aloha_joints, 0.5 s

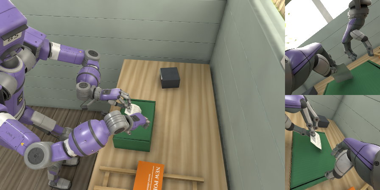R joints 99 30 -53 71 79 -70 -16, 650 -99 152, -3 10 -99, 66 75 5, 55, tips 15 12 124, 21 82 125, 4 82 125, -12 83 122. L joints 90 26 -78 116 -17 -85 80, 596 2 182, 71 -1 -70, -70 1 -71, 0, tips 16 -38 124, 22 -49 125, 4 -52 124, -12 -49 120. Torso joints 373. Base. Camera 761 -643 984, -9 67 -74, 99 12 -1
[1.566, 0.451, -1.357, 2.019, -0.299, -1.488, 1.393, 0.00, 0.016, -0.038, 0.124, 0.022, -0.049, 0.125, 0.004, -0.052, 0.124, -0.012, -0.049, 0.120, 1.735, 0.521, -0.932, 1.238, 1.384, -1.215, -0.286, 0.58, 0.015, 0.012, 0.124, 0.021, 0.082, 0.125, 0.004, 0.082, 0.125, -0.012, 0.083, 0.122, 0.373, 0.000, 0.000, 0.000]

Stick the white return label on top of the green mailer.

[1.486, 0.454, -1.431, 1.956, -0.416, -1.430, 1.485, 0.00, 0.017, -0.055, 0.118, 0.020, -0.038, 0.121, 0.004, -0.050, 0.123, -0.012, -0.050, 0.121, 1.764, 0.352, -1.018, 1.164, 1.301, -1.140, -0.178, 0.58, 0.015, 0.012, 0.124, 0.021, 0.083, 0.125, 0.004, 0.082, 0.126, -0.012, 0.083, 0.122, 0.372, 0.000, 0.000, 0.000]
